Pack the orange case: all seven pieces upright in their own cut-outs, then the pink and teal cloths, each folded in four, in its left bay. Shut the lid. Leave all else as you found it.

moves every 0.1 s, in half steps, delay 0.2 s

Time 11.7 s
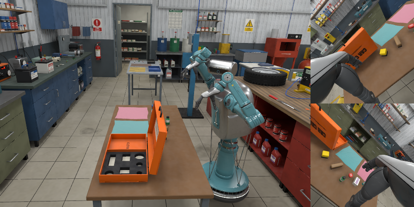C520 R569598664500600500400500494096t515488623i521606624m504606625e591571736 L581622569500600500600500506096t515512623i521394624m504394625e645627543

hold
R502494501 L502494501
R504482501e493494495 L503482499e507480500
R506464499e493482493 L504464501e513460502
R506450499499500502500e498470492 L504450501499500502500e521442502
R503444499e505466493 L503444499e525430502
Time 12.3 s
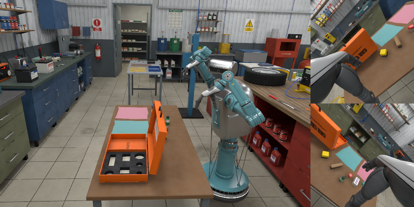C520 R569595664500600500400500494096t515488623i521606624m504606625e591570736 L581619569500600500600500506096t515512623i521394624m504394625e646625543

R499450502e506466495 L500448500e524432504
R497458501e505468496 L500456500e522442503
R498460499e505468496 L497462501e522446503
R498462499e507466497 L497462501e522444503
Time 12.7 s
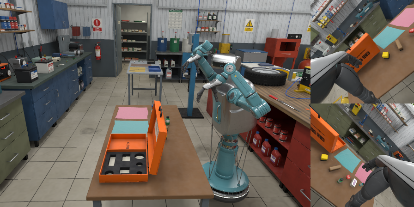C520 R570584664500600500400500494096t515488623i521606624m504606625e591563734 L582607569500600500600500506096t515512623i521394624m504394625e651611544

R497464501e506466499 L498462499e521442505
R497468501e503468499 L497466501e519446504
R496478499e498476499 L497478501e516458501
R496492499501500498500 L496492499501500498500e510480500
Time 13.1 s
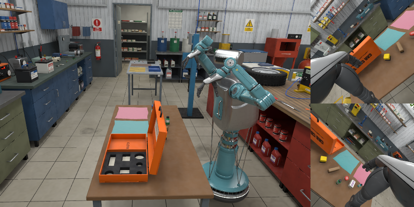C520 R569576664500600500400500494096t515488623i521606624m504606625e593556734 L582599569500600500600500506096t515512623i521394624m504394625e655598544

Le500494500
L498502499
hold
hold
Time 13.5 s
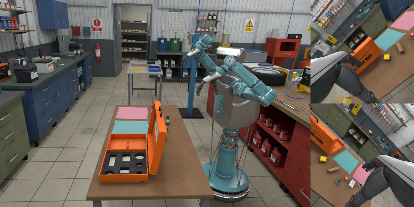C520 R568575664501600500400501494096t515488623i521606624m504606625e592554734 L581598569501600500600499506096t515512623i521394624m504394625e657593545

hold
R501502498
R502504494497498498500
R503510485492496494500
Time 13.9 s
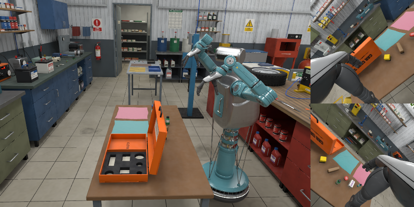C520 R569574664500600500400500494096t515488623i521606624m504606625e592553734 L581598569501600500600499506096t515512623i521394624m504394625e657593545

R506516477488494489500
R509522470484494484500e489512502
R514528459477492480500e486514503
R518530452471492475500e481522504
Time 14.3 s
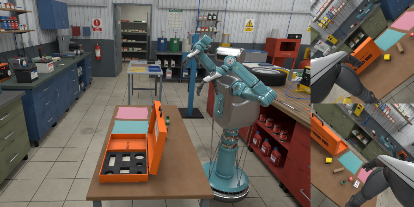C520 R570577660506600494401505490096t515488623i521606624m504606625e591555734 L581598569501600500600499506096t515512623i521394624m504394625e657593545

R524530446468492469500e478528504
R531528441463492462500e476528503
R539522435459494457500e472536505
R545514434454496450500e471542504
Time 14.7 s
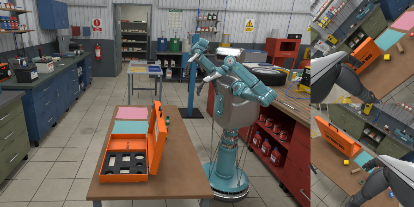C520 R576584647530591471405525480096t515488623i521606624m504606625e586561734 L581598569501600500600499506096t515512623i521394624m504394625e657593545

R548504433453498441500e471546504
R546492437451502433500e469552506
R543478440449506426500e469558510
R533464448449510419500e470562509
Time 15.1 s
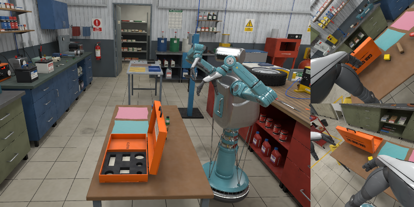C520 R586584634558564449418548468096t515488623i521606624m504606625e581568735 L581598569501600500600499506096t515512623i521394624m504394625e657593545

R518450456451514411500e473564511
R498444464453518405500e477564513
R475440473455522399500e479566510
R448446484457526396500e482566509
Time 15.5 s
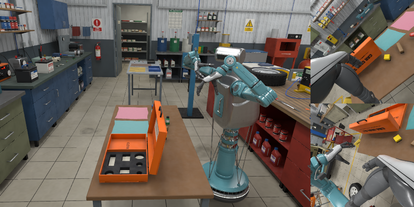C520 R592573622572500431453573451096t515488623i521606624m504606625e575580736 L581598569501600500600499506096t515512623i521394624m504394625e657593545

R421456495462528392500e485566512
R397476502466530390500e489564509
R378502512468534387500
R366532523471536386500
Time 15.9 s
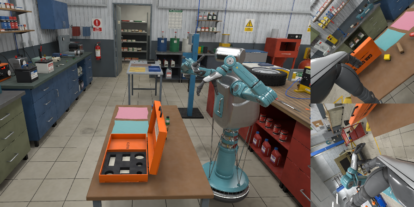C520 R578560619532436430500574433096t515488623i521606624m504606625e572593738 L581598569501600500600499506096t515512623i521394624m504394625e657593545

R359566530476538387500
R360600538479540389500e500566510
R374630547482542391500
R392656555487544392500
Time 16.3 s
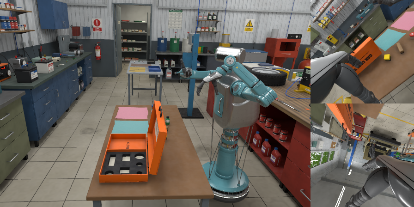C520 R542572626446433450531539413096t515488623i521606624m504606625e570610741 L581598569501600500600499506096t515512623i521394624m504394625e657593544

R415672561490546394500
R438682567490548394500e510550507
R459678571483552389500e509542504
R479656570473554387500e509534501
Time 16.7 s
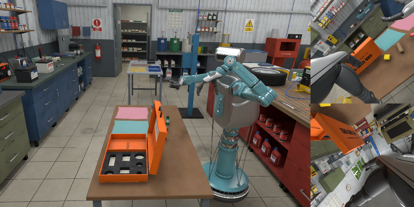C520 R523605638404483476522512403096t515488623i521606624m504606625e572621743 L581598569501600500600499506096t515512623i521394624m504394625e657593545

R496624560464554393500e508528496
R506592548462554406500e506518492
R514568533463552419500e504512491
R516550526464548429500e503510492
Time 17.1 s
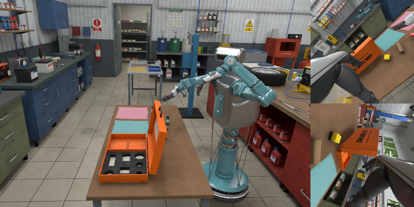C520 R520639653418556507482486403096t515488623i521606624m504606625e574629743 L581598569501600500600499506096t515512623i521394624m504394625e657593545

R520540521468544437500e502510494
R522532517473542443500e502508494
R523526513478538451500e501504491
R522520510482534459500e502504494
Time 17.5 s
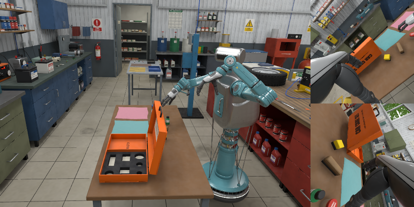C520 R527651659464593509439484423096t515488623i521606624m504606625e575632742 L581598569501600500600499506096t515512623i521394624m504394625e657593545

R520518509486528464500e502504497
R517514507489524470500e502504497
R514508505491518477500e501504496
R509504504494512484500e499502497
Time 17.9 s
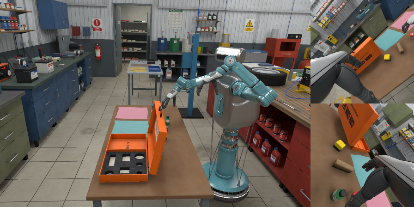C520 R532655661490599503422494438096t515488623i521606624m504606625e575633741 L581598569501600500600499506096t515512623i521394624m504394625e657593545

R503504502497508491500
R502502501
hold
hold
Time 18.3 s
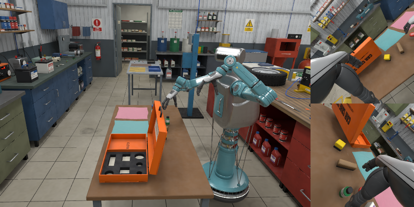C520 R534656661500600500417500445096t515488623i521606624m504606625e575633740 L581598569501600500600499506096t515512623i521394624m504394625e657593545

hold
Rt500505501i500495501m500495500 L490512508500504500500t500496501i500505501m500505500
Rt500510501i500490501m500489500 L478526514500510500500t500490501i500510501m500511500
Rt500511501i500488501m500488500 L463544523500518500500t500489501i500512501m500512500
Rt500512500i500488500m500488500 L451556532501524503500t500494500i500505500m500505500
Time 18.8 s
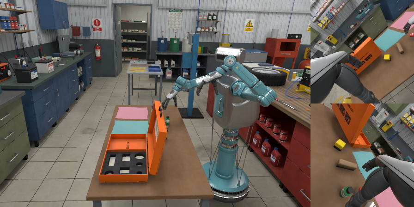C520 R534656661500600500417500445096t515489623i521605625m504606625e575633741 L581599570501600500600499505096t515511623i521395625m504395625e657593545

Rt500512500i500489500m500488500 L445566538501528503500t500495500i500504500m500505500
Rt500505500i500497500m500498500 L441572540500528500500t500491501i500505501
Rt501519500i500488500m500493500 L439574540500530500500t500497500i500502500m500502500
Rt500503500i500497500m500497500 L439572540502530501500t500493500i500503500m500502500
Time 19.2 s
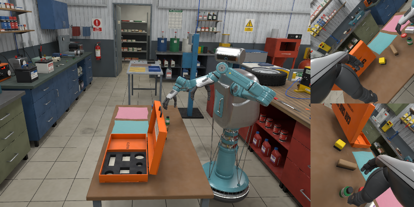C520 R534656661500600500417500445071t515503624i521589625m504590625e575633741 L571610576500600500599500489081t515501624i521406626m504405625e655591545

Rt500511500i500493500m500495500 L439572540502530504500t500503499i500499499m500501500
Rt499495500i500503500 L439572540501530503500t500503500
Ri500502500 L437572539501530503500i500498500
L437572539502530501500
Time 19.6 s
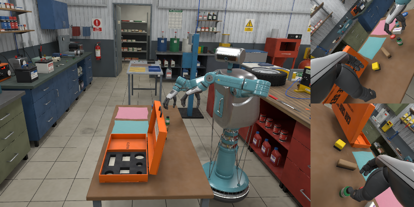C520 R534656661500600500417500445055t516513625i521582626m504585625e575633741 L559625584501600500595499468071t515495625i521410626m504408625e647581548

L439574540502528501500m500499500
L439572540501528503500
L440568539502528504500
L445564535502526504500
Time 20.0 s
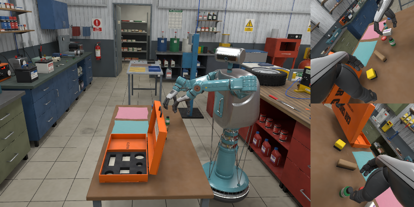C520 R534656661500600500417500445059t515510625i521584626m504584625e575633741 L546641593501600500586499449076t515499625i521408626m504408625e630578553

L456550528502520501500
L469534520502514501500
L485516512501508503500
hold
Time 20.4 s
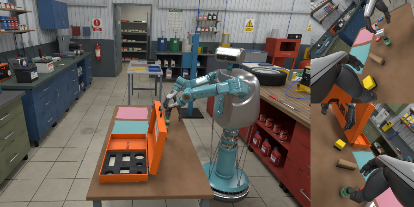C520 R534656661500600500417500445059t515510625i521584626m504584625e575633741 L535654600500600500575500434076t515499625i521408626m504407625e615584558

hold
L500500500500500500500
hold
B503500498
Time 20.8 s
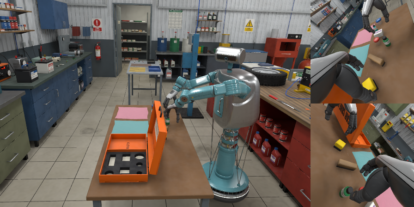C520 R534656661500600500417500445059t515510625i521584626m504584625e575633741 L533656602499600500573501431076t515499625i521408626m504407625e612586559

B509499492
B512498489
B509498492
hold
